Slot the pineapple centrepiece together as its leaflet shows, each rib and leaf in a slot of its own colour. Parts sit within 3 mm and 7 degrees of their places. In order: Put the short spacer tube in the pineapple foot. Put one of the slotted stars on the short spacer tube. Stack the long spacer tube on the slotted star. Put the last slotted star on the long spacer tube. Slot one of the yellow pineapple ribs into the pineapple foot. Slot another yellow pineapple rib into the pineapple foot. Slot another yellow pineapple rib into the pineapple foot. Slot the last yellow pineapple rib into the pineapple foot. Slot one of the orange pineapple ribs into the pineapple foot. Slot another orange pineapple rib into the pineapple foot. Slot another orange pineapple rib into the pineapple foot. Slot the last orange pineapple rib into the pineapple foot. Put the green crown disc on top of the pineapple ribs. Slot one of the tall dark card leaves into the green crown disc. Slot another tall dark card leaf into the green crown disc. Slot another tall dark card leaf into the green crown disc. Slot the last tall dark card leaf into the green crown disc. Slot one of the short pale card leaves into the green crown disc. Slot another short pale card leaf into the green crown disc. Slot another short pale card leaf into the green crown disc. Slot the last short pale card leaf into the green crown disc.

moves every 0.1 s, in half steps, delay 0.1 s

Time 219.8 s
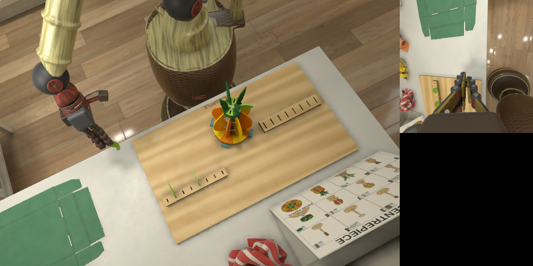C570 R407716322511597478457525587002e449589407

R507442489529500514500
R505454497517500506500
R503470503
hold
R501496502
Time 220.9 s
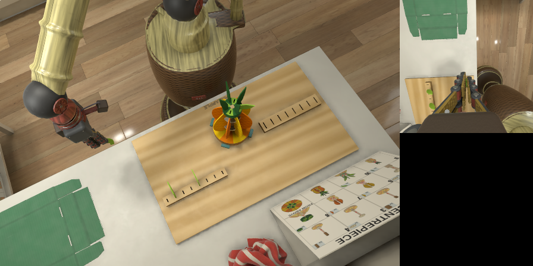C570 R408703319500600500456500590002e452589403

hold
hold
R505472503
R513444505500502500500
R534416513501508498500
R557406521502516494500
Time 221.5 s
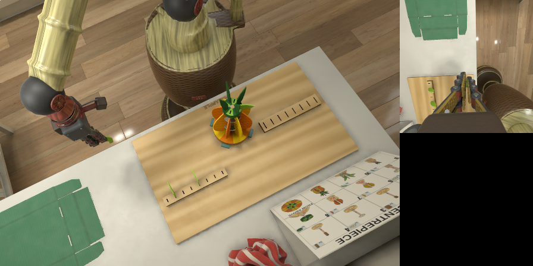C570 R409698320500600500457500590002e454587405

R582408528502522492500
R599422534504526491500
R610438537505528489500
R616450539505530489500
R619460542503532488500
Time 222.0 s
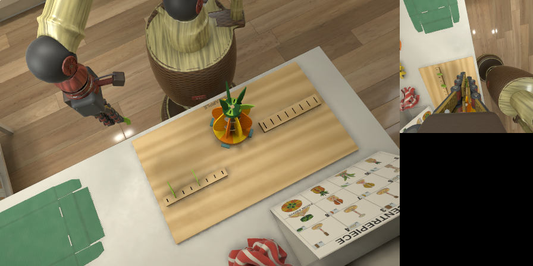C570 R430677327505600501475500597002e463583421

R621468542504532486500
R621476542502532486500
R621482542502534486500
R621490542500534485500
R621494542500532485500
